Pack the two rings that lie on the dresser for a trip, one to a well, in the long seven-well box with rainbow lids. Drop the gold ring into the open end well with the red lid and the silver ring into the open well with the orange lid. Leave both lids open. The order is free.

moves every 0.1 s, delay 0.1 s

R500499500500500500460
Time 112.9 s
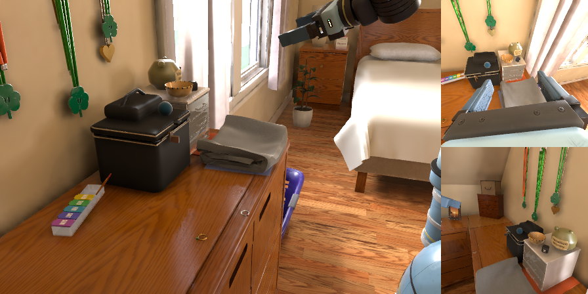C523 R542524477427536558552473581094e676439447

R498503497499500500460
R495509493499500499460
R491517489497501498460
R487526485495501496466
R485535480493501494500
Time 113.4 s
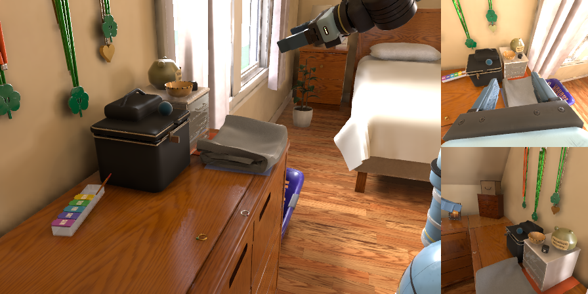C523 R539532473429541557552475582060e666438447

R486542477490502493500
R487545477488503492500
R487545477487504491500
R486543476487504490500
R487542476486504490500
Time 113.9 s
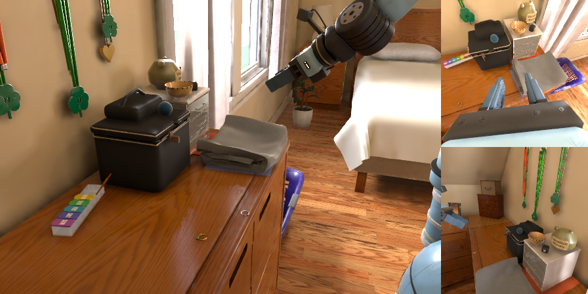C523 R531556461440562550554485583044e641438445

R487541477486504490500
R487540477486504490500
R487540477487504490500
R487540476487505489500
R486542476487505489500
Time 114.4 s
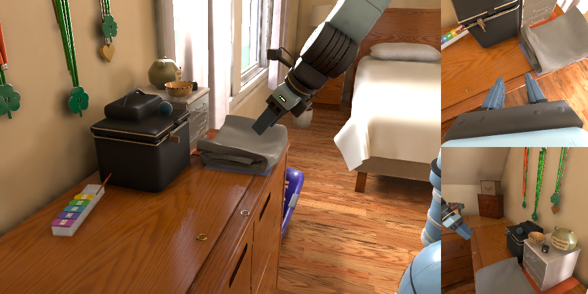C523 R524578448458583536559495580044e616443444

R486543476488505490500e451519498
R486544476489504491500
R486545476491504492500
R488543480493503494500
R490538483496502497500
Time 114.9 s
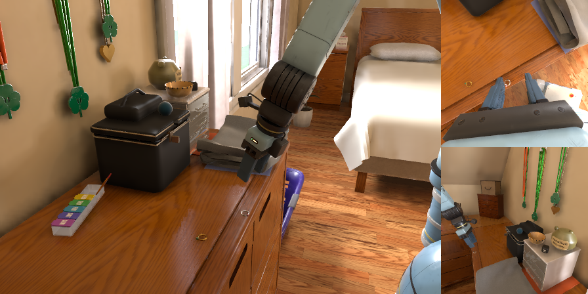C523 R516603436474594523565499576044e590455444

R493530488498501499500
R494524492
R497516496
R499510497
R500504498
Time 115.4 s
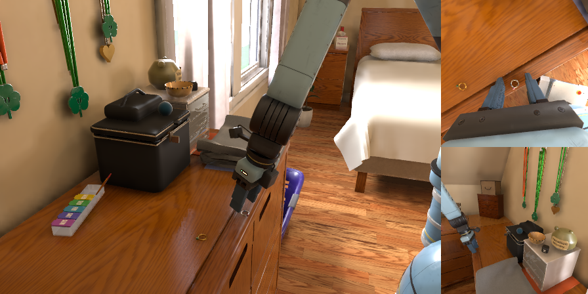C523 R513615432476595522566500575044e579463439

hold
hold
hold
R500499500
R500498500
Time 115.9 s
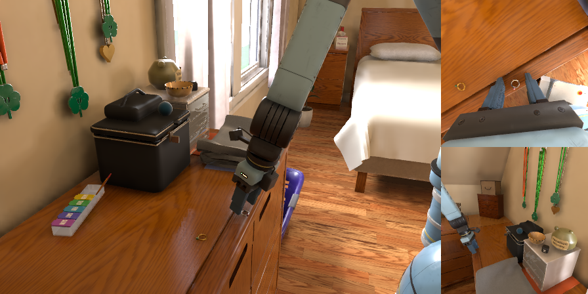C523 R513616432475595521566500575044e579463439

R500497500
hold
hold
hold
R500500500
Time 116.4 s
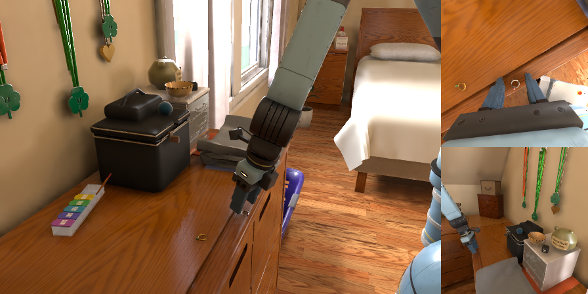C523 R513615432475595521566500575044e579463439

R499503500
R499504500
R500504500
R500504500
R500505500
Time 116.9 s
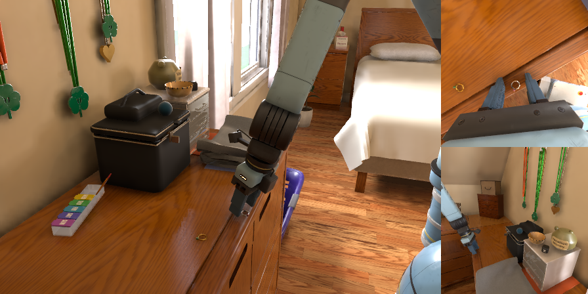C523 R513618432475595521566500576044e577464438

R500504500
R500504499
R500499500
hold
hold
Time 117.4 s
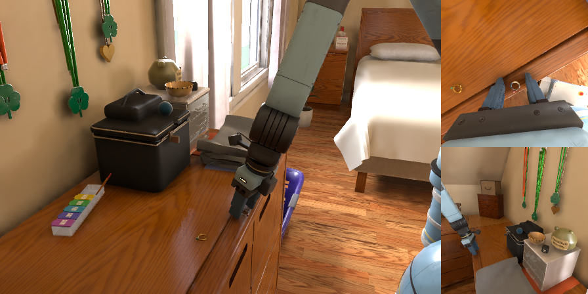C523 R513619432475595521566500575044e577465438

R500499499
hold
hold
R500499499500500500469
hold
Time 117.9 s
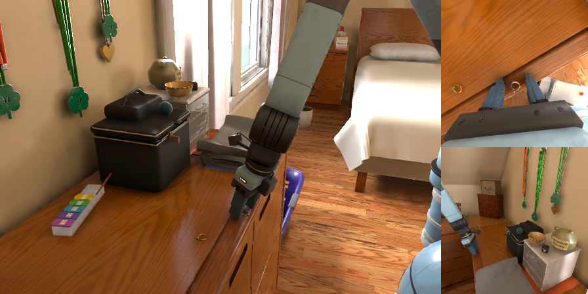C523 R513619432475595522566500575044e577465438

R501500499
hold
hold
hold
R500500501
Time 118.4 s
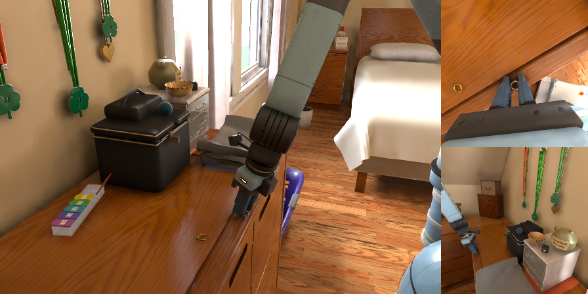C523 R513619432475595521566500575018e577465438

hold
R500500501500500500492
hold
hold
hold
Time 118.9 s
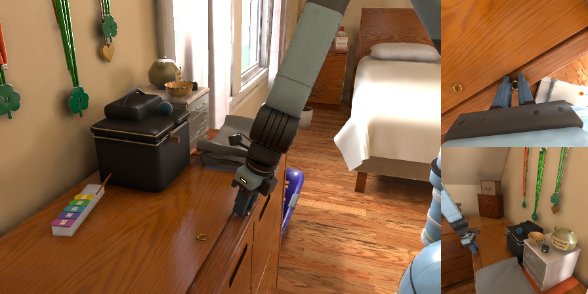C523 R513619432475595521566500575018e577465438

hold
hold
R499493500
R496486500
R489477500
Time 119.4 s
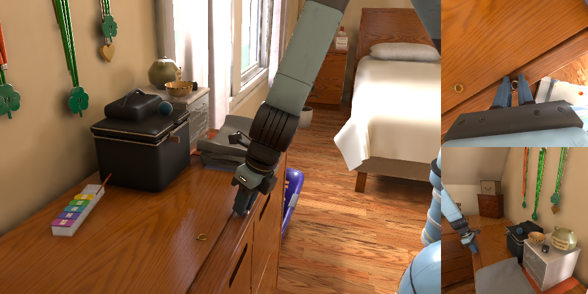C523 R512616432475595521566500575018e578464439

R480472500500499500500
R469470501500498500500
R458471500501497500500
R452476500501496501500
R450479499500495502500
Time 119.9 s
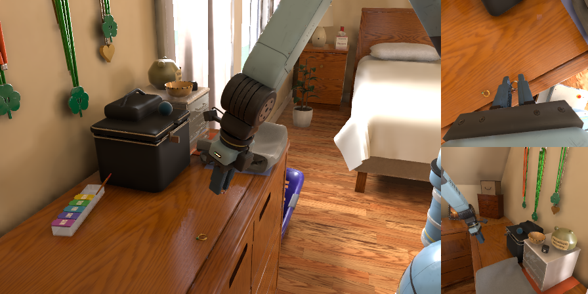C523 R494602432474594521562499578018e578464449

R449483500500494502500
R448485500501494502500
R448486499501494501500
R448486500501494502500
R447488502501494502500e478522504
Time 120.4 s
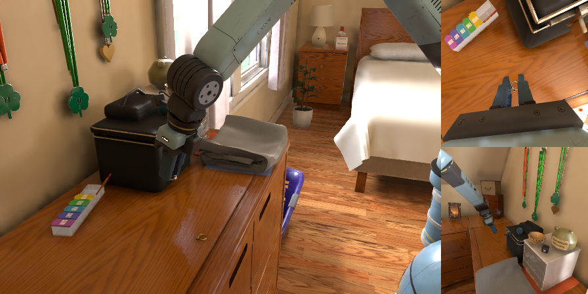C523 R466594432470594519553500585018e567473455

R447490503501494502500
R447492505501495502500
R448495509501495502500
R450501514500496502500
R453507519500497502500
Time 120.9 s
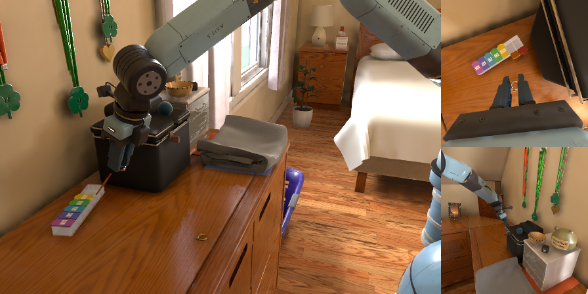C523 R436592438466593517545500589018e553490459

R460512520
R469515517500499501500
R478516512500499501500
R485515507
R491511503
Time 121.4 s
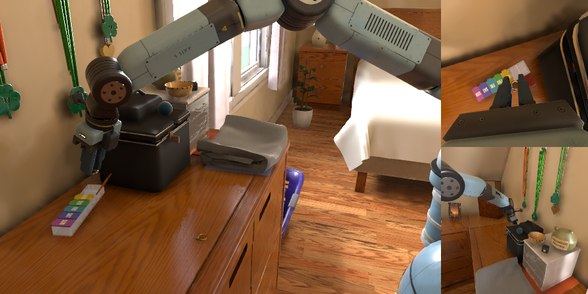C523 R423599445465592516543500590018e544506462

R495507501
R498503500
R499502500
hold
hold
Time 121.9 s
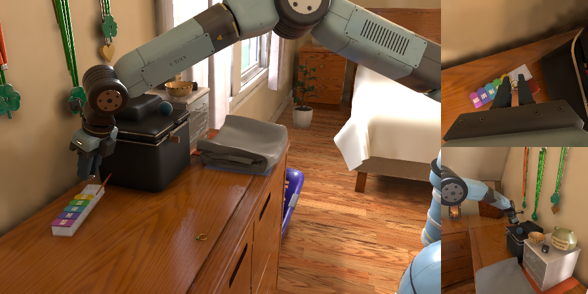C523 R421602446465592516543500590018e542509461

hold
R497505501
R494511503
R493515503
R494513503
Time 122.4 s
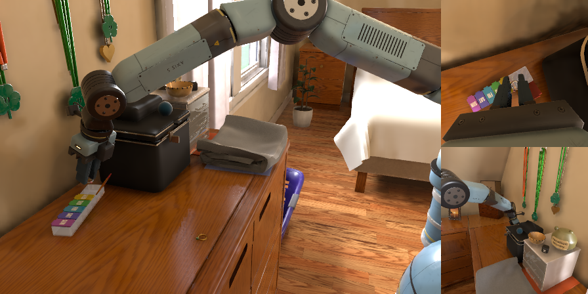C523 R419606447465592516543500590018e540513462

R497512501
R499508500
R500505499
R500504500500500500510
hold
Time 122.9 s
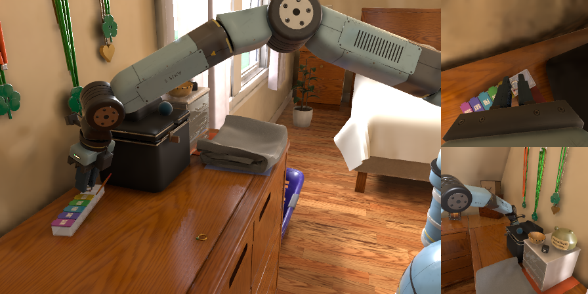C523 R418611447465592516543500590018e539516462

hold
hold
hold
hold
hold
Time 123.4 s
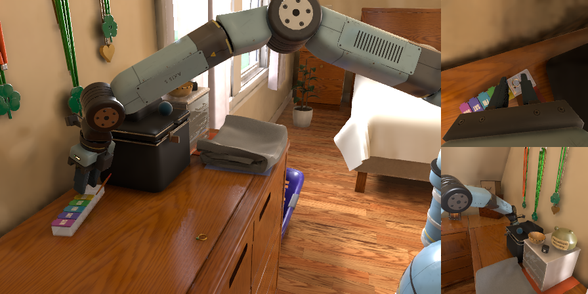C523 R418612447465592516543500590028e539517462

R502491499
R505483497
R510476491500499500500e508479495
R514475483500497500516
R522481471500495500500
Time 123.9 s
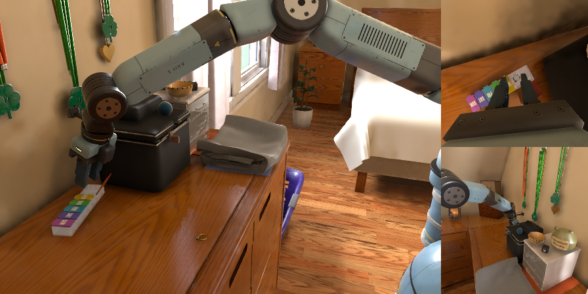C523 R422603443465592516541501591028e543508460

R529491465500493499500
R535497463500490499500
R540500469500489499500
R544502474500488498500
R546502477500488498500
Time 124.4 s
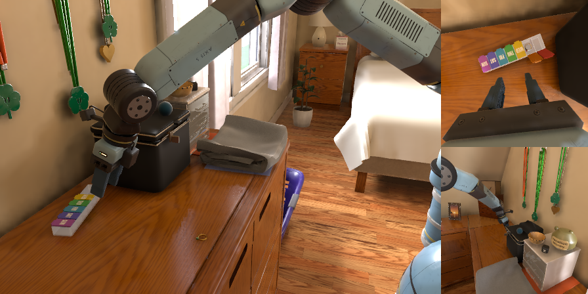C523 R441602426464593509524500597044e551493458

R547502480499487498500
R548501480499487498500e520474502
R548503483500488499500
R548504482500488499500
R548508484500489498500
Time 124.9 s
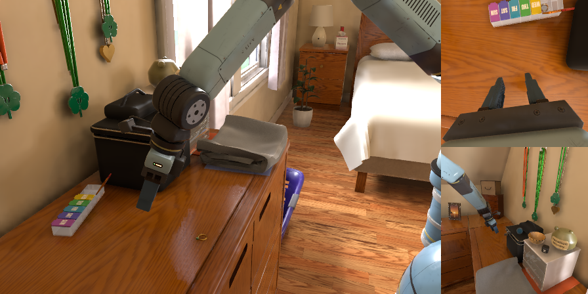C523 R466604415464593501501500600044e562479458

R546511484500491498500
R540514486500494499500
R532518489500496499500
R522519491
R514519494
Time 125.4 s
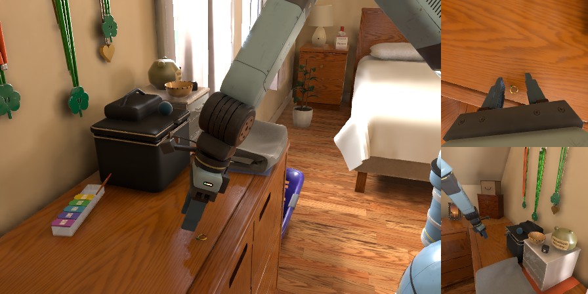C523 R486613409466594497491500600044e566474452

R508514496
R504510498
R502506500
R501503499
hold
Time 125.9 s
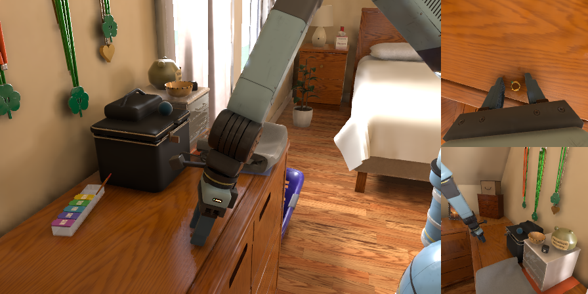C523 R488618408466594497491500600044e564476448

hold
hold
R500499500500500500469
R500500500
hold
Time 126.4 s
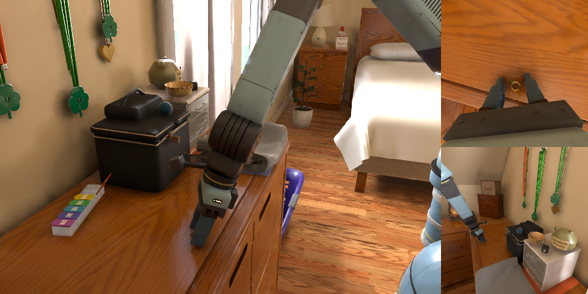C523 R488619408466594497491500600033e564476448

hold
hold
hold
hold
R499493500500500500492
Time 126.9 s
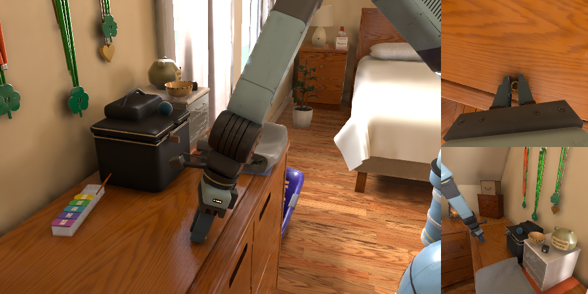C523 R488619408466594497491500600018e564476449

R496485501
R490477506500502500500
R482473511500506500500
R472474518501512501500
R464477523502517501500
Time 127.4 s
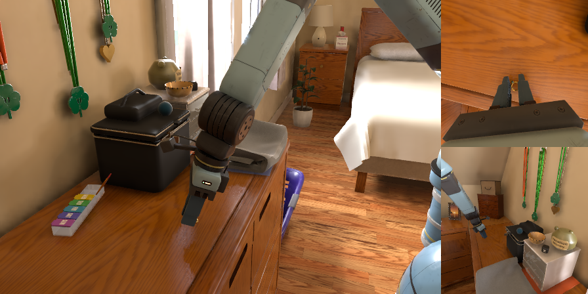C523 R480608413466594501500500600019e567474455

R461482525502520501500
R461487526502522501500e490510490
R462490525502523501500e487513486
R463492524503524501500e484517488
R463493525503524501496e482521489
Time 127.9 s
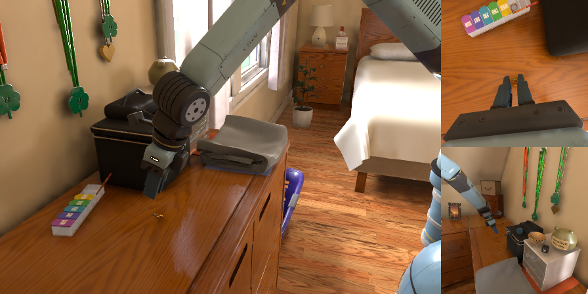C523 R459601427469593518540496591010e560480452

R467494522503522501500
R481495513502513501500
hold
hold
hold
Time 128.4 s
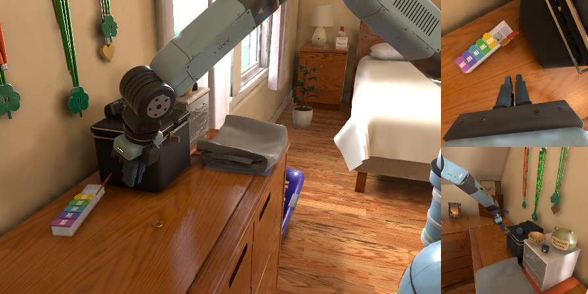C523 R451600433472593526558495581012e556486449

R506501495500499500532
R512505489499497500500
R517510483499489500500
R519514480498480501500
R519517479497475501500
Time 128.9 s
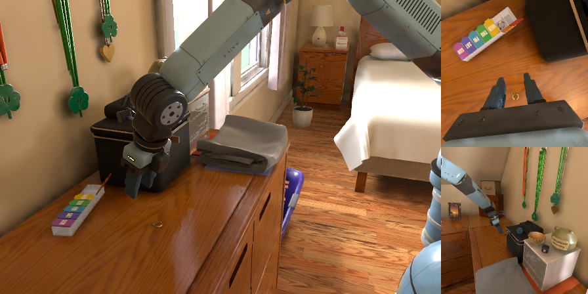C523 R457604426468593520544496590044e558483449

R517519482497475500500
R512522486497479500500
R508522491498485500500
R505519495499492500500
R502513498
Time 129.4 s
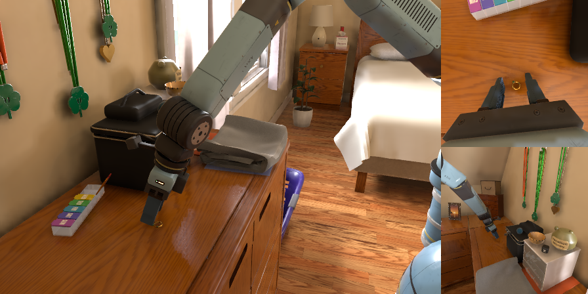C523 R463616420464593505513500599044e556485455

R500508499
R500504500
hold
hold
hold
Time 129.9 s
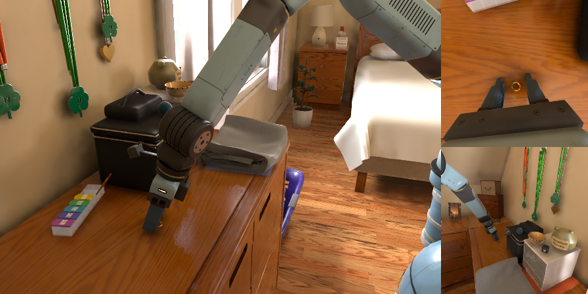C523 R463618420464593505513500599044e555486454

R500499499500500500468
R500500499
hold
hold
hold
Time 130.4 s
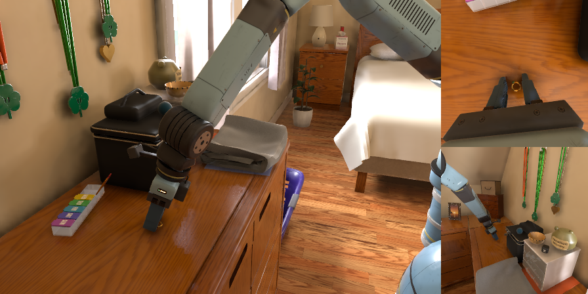C523 R463618420464593505513500599023e555487454

hold
hold
hold
R500499500500500500492
hold
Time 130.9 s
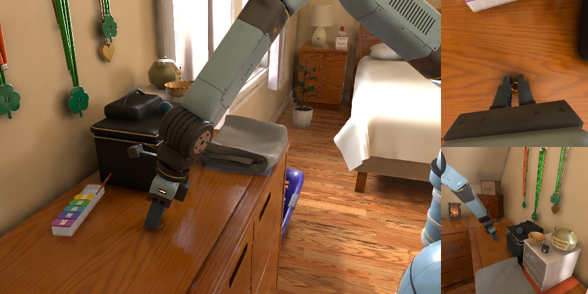C523 R463618420464593505513500599018e555487454

hold
R499493501
R497486502500501500500
R493477505500504500500
R487473510501509500500
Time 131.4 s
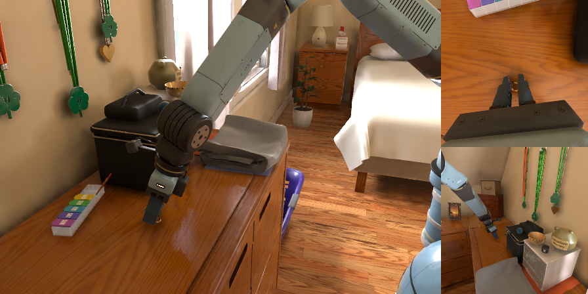C523 R461613421464593506515500599018e557485456

R479472516502515500500e502498495
R472474521502520500500e496504490
R469479524503522500500
R469485525503524500500
R468489524503525500500
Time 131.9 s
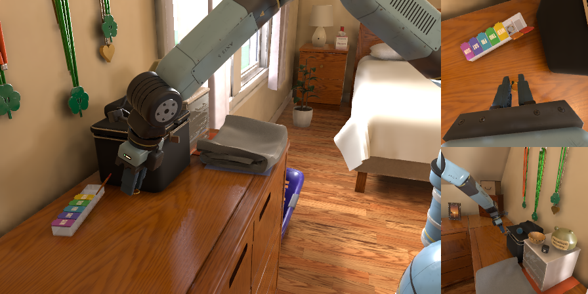C523 R447602432470593521549496587018e554488452

R467490525503524500500
R467492526503523499500
R466494526503522499500
R468497524502517499500
R472500520502510500500
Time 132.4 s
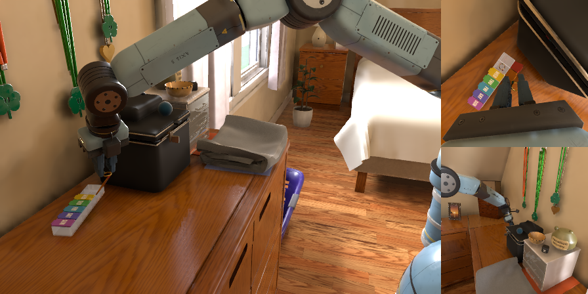C523 R429598446483592535580492560018e542508448

R477502516501505500500
R483506511
R490507507
R495506503
R497503501
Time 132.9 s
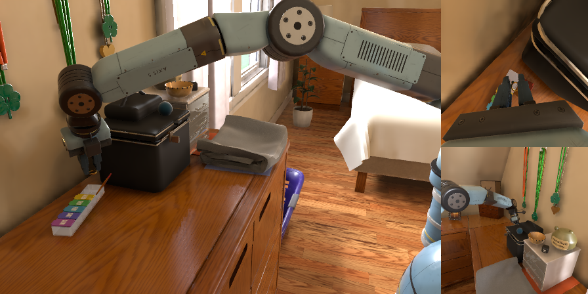C523 R421601452485592536582491556018e537521448

hold
R500499500
hold
hold
R498504503
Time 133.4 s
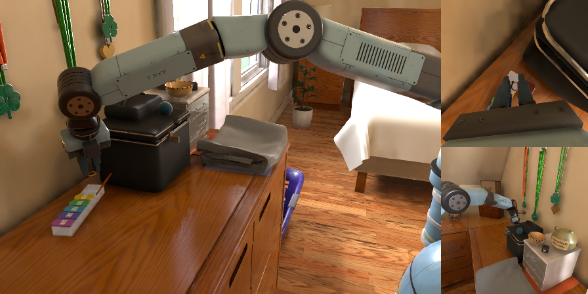C523 R421602452485592536582491556018e536521448

R496511507
R495515508
R496515505
R498513502501500501500
R499508501
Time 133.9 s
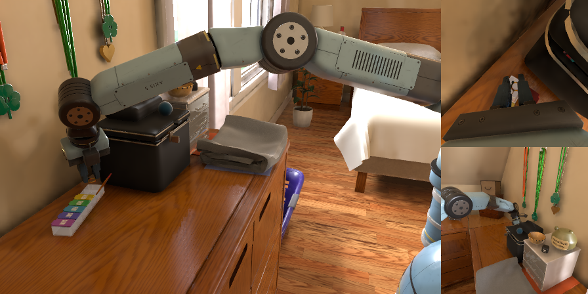C523 R419610455485592537582491556018e534528449

R500505500
R500503500500500500510
hold
hold
R501499499
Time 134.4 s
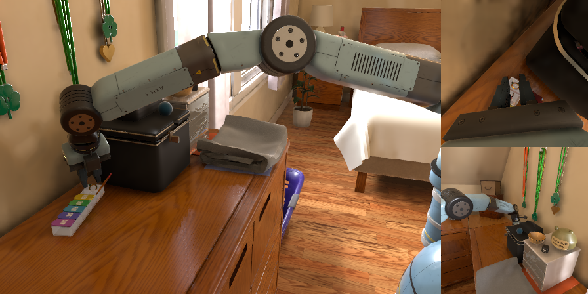C523 R419612455484592537582491556028e534528449

hold
hold
hold
hold
R500492498
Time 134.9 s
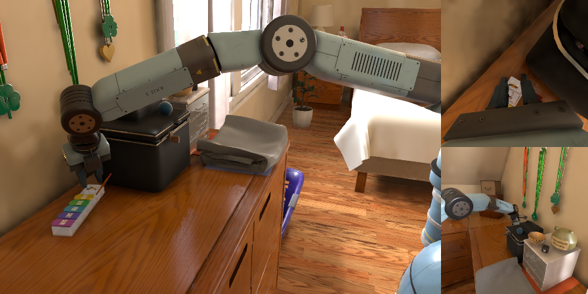C523 R419612455484592537582491556028e534528449

R501485495
R503477491e504487493
R504472487500500500540
R505465482500500500540
R506463479500500499540
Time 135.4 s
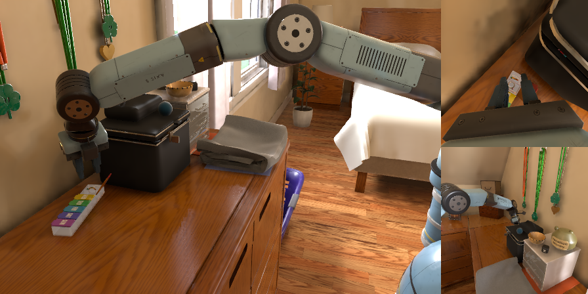C523 R421600450484592537582491556038e537521446

R507461476500500500540
R507463476500500500540
R506468479500500500538
R505475482
R504481487
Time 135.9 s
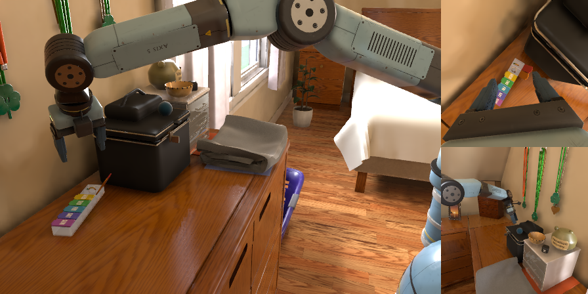C523 R424582438484592537582491556083e540512441

R502488491
R501494496
hold
hold
hold
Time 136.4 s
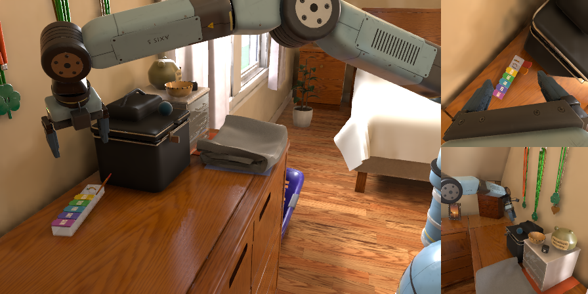C523 R424579436484592537582491556094e541511440

hold
hold
hold
hold
hold
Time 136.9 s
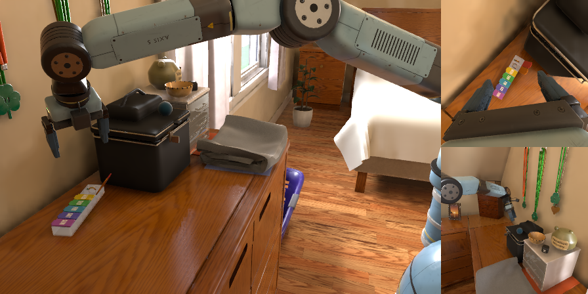C523 R424579436484592537582491556094e541511440

hold
hold
hold
hold
hold
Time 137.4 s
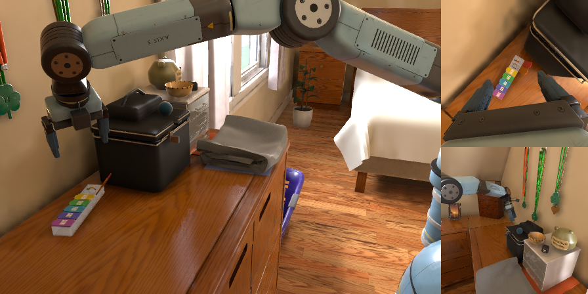C523 R424579436484592537582491556094e541511440

hold
hold
hold
hold
hold
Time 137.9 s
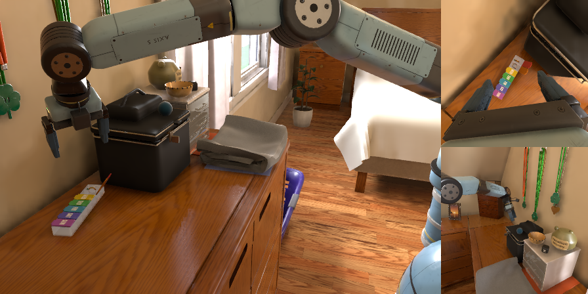C523 R424579436484592537582491556094e541511440

done
